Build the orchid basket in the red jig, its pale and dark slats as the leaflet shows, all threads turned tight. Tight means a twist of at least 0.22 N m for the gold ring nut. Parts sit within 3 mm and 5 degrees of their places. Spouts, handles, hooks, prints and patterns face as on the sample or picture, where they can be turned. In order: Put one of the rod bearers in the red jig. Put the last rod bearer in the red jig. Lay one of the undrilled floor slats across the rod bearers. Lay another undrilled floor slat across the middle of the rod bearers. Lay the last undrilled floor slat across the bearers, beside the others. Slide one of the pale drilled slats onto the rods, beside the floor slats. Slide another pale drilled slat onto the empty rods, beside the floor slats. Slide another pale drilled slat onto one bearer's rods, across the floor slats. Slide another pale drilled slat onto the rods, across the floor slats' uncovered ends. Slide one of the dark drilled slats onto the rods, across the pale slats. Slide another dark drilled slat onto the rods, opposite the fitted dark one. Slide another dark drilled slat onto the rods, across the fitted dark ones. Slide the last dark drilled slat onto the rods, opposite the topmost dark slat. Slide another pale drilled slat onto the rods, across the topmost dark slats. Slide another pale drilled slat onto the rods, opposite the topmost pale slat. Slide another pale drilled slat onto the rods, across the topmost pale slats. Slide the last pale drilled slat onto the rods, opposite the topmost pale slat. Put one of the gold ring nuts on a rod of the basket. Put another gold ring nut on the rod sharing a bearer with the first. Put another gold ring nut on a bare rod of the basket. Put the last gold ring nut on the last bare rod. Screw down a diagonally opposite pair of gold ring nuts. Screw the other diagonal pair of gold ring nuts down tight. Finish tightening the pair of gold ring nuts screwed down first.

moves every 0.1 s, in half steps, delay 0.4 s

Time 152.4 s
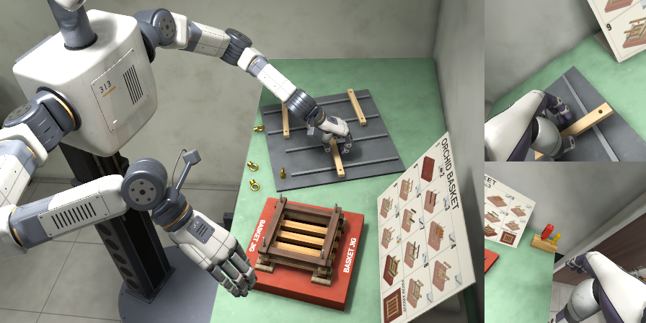C545 R469694377500600500587500450096t515488623i521606624m504606625r487607622l472604602e367659375 L543788541501600500400501495026t515473625i524433625m506433625r490460566l479461559e467723605

Lt500495498i499502499m500501499
Lt501486496i499506498m500504498r500499498l500500499
L500502500t502478493i499510497m499507496r500500497l501500497
Lt502477492i498511496m499509496
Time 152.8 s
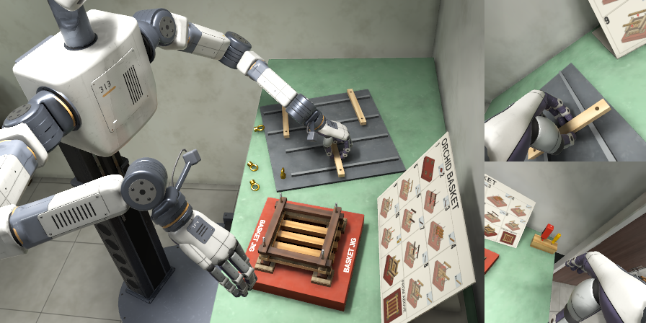C545 R469694377500600500587500450096t515488623i521606624m504606625r487607622l472604602e367659375 L543792541501600500400501495017t515469625i524438626m506437625r490460566l479461559e467725604

Lr500500497
L499502502r500500497l500500498
Ll500500498
Lr500500497l500500498
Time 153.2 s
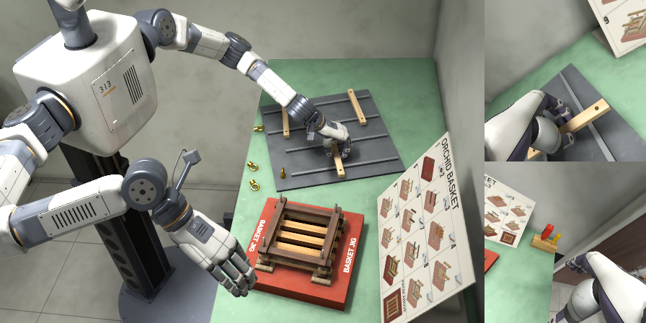C545 R469694377500600500587500450096t515488623i521606624m504606625r487607622l472604602e367659375 L543792541501600500400501495015t515468624i524438625m506438625r490460565l478461559e467725603

Ll501499498
hold
Lr500499498l500499498
L500494500
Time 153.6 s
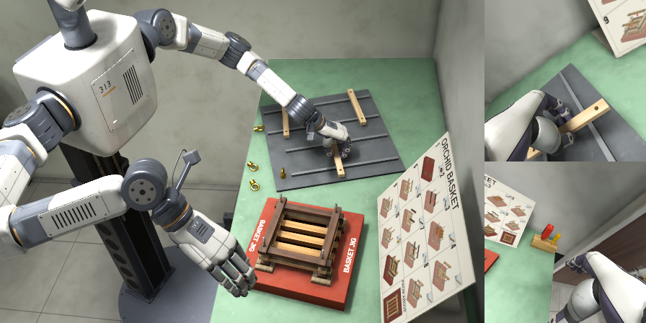C545 R469694377500600500587500450096t515488623i521606624m504606625r487607622l472604602e367659375 L543792541501600500400501495014t515467624i523438625m506438625r490460560l479461554e467725604

L500478500500502500500e508484509
L500452496500508500500r500499499l500499499
L498428492500518500500
L490406473499530502500
L479394449499542502500r499499499
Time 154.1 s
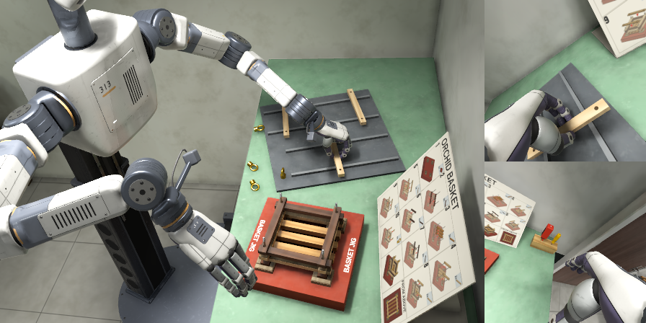C545 R469694377500600500587500450096t515488623i521606624m504606625r487607622l472604602e367659375 L543792541501600500400501495014t515467624i523438625m506438625r490459558l479459552e467725604

L467396421500552500500
L459410400500560500500
L452430387500564500500
L452446380500568500500
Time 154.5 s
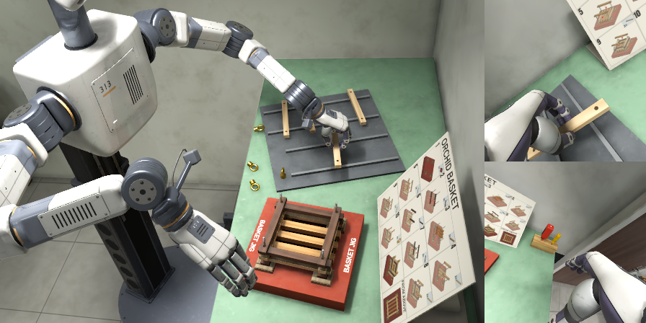C545 R469694377500600500587500450096t515488623i521606624m504606625r487607622l472604602e367659375 L541777538500600500400500509014t515467624i523438625m506438625r490458557l478458551e469718608

L449460376500570500500
L449470376499570502500
L448478375499570502500
L448484375500570500500
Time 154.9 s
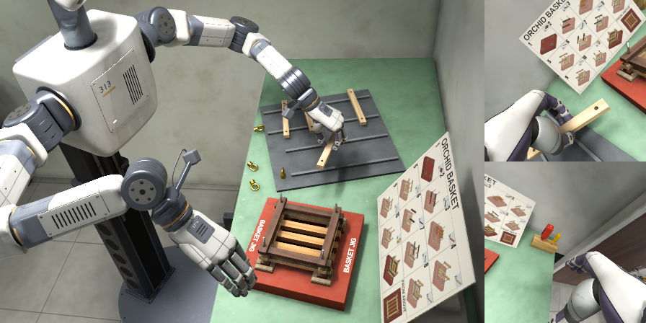C545 R469694377500600500587500450096t515488623i521606624m504606625r487607622l472604602e367659375 L533761518501600500412501548014t515467624i523438625m506438625r490458556l478458551e475713607

L448490375500570500500
L447494372500570500500
L446498369500568500500
L444498368500566500500
